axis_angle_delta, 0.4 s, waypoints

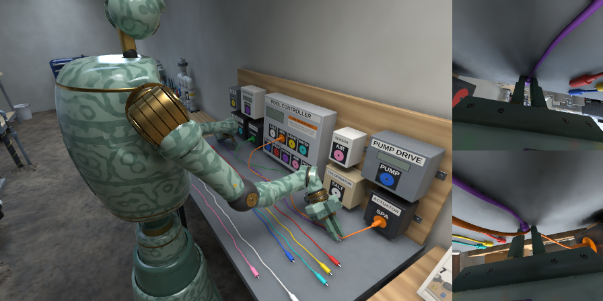R 507 -403 19, 2 -72 -70, 100 2 1, 15. L 500 453 16, -1 71 -70, -100 0 2, 12. Base. Camera -39 -735 655, 38 79 -48, 89 -46 -6

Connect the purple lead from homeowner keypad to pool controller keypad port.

right position: -0.5 0.3 -0.6; rotation: 0.37 0.70 -0.61 1.7; gripper: 0.0
left position: -0.1 0.1 -0.3; rotation: -0.23 0.83 0.51 0.8; gripper: 0.0
base: 0.0 0.0 0.0
